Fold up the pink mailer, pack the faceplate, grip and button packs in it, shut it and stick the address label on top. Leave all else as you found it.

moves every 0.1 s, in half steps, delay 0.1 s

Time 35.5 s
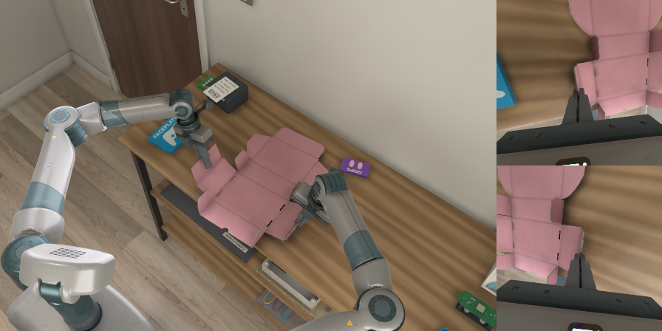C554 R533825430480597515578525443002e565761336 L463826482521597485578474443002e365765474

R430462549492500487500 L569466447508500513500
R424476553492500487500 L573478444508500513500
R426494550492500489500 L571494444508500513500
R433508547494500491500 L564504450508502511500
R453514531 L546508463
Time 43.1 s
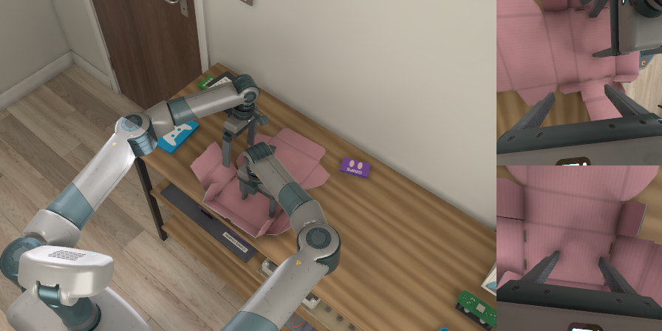C554 R504841453501600501580500440099e537763375 L488823491490599486441483421124e419761462

L492548489
L482522479
L479496473
L478480471
L480468471498500500500
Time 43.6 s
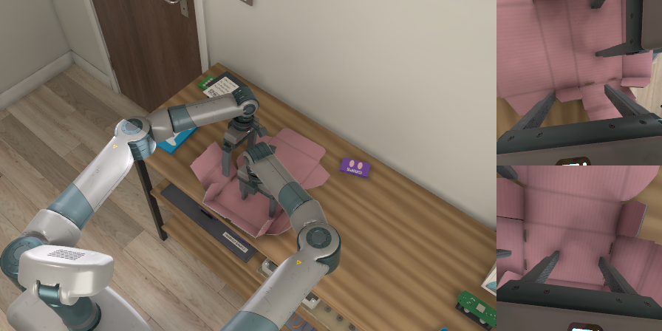C554 R504841453501600501580500440099e537763375 L487832488490599487441483421124e415765463

L476464468496500503500
L473464462493500505500
L468466461
L467474455493500505500
R501530496497500496500e493518507 L465480454493502505500e472490511
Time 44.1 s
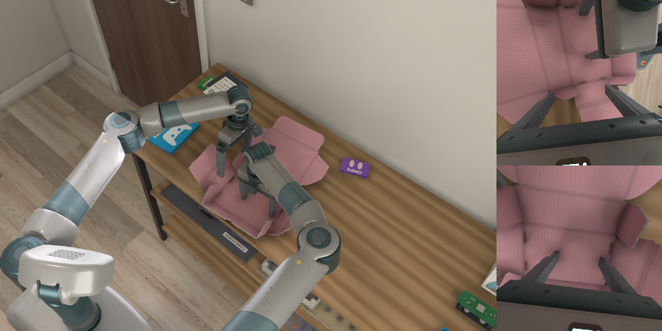C554 R503841453500600500581500441099e537763375 L483825483490599487441484421126e408762467

Re491514508 L463490452
L462498450
L462508450496500503500
R501530496 L465518452500500500500
L467526455506500497500
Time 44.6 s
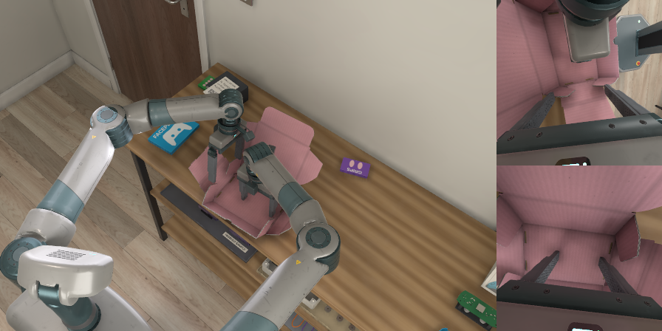C554 R503841453500600500581500441099e537763376 L477821475490599487441484421125e399760470

L473530462509500492500
L481530473511500492500
L491528483511500492496
L499522496
L507518505500500500488
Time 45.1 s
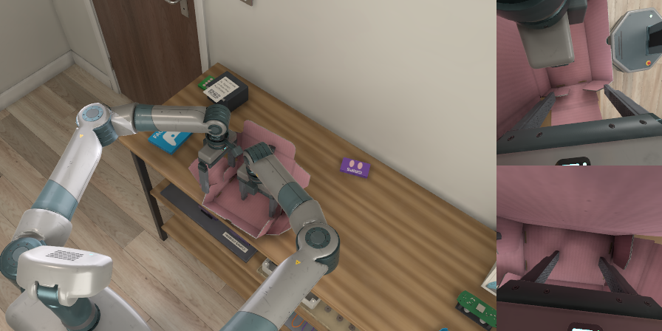C554 R503841453501600500581500441099e537763376 L472824468497600496440495420121e389761472

L513518514
L518520519498500500481
L518522521
L520524521500500500481
L518526519502500500500
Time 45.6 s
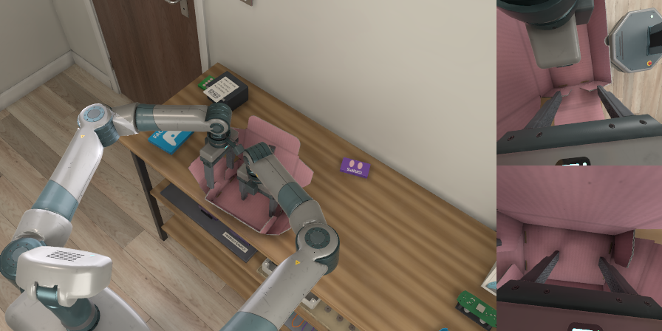C554 R503841453501600501581500441099e537763376 L474823470497600496440495420089e391761472

L517524515504500497486
L514528512506500497500
L512526510505500495491
L509528506504502497500
hold
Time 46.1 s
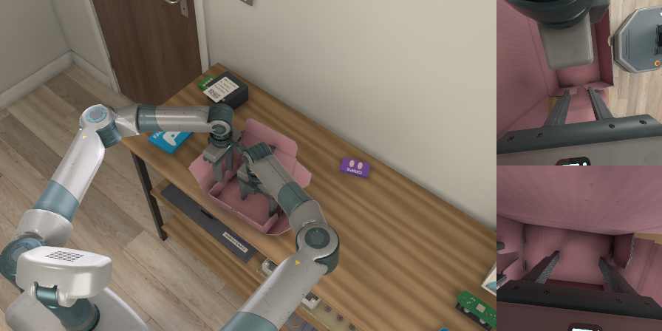C554 R503841453501600501581500441099e537763376 L477825473500600500440500420044e392762472

hold
hold
L502522502500498500500
L500520502504494497492
L500522502506494497500
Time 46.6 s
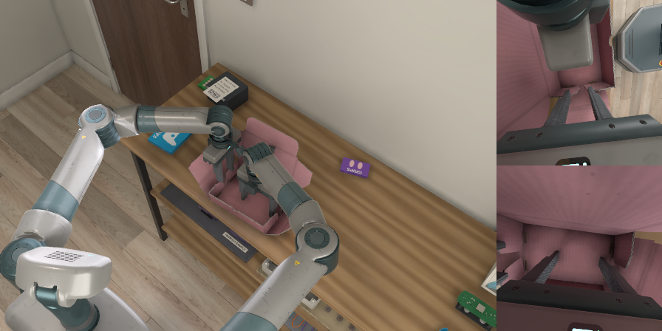C554 R503841453501600501581500441099e537763376 L477825473501600502440502420045e392762472

L500522502505496495492
L498524502505498495500
L500522502507500495493
hold
hold
